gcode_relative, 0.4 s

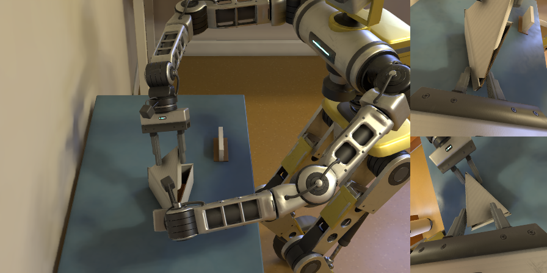R 524 26 876, 8 50 -86, 86 -48 -19, 50. L 549 123 787, -20 -72 -66, -96 27 0, 34. Base. Camera 870 1052 1835, -30 -71 -63, -92 39 0

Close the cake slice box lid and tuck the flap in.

T1 G91 G1 X-5.2 Y0.9 Z-3.4 A-3.8 B-11.9 C4.7 S32.8
T2 G91 G1 X0.0 Y0.0 Z0.0 A0.0 B0.0 C0.0 S28.6
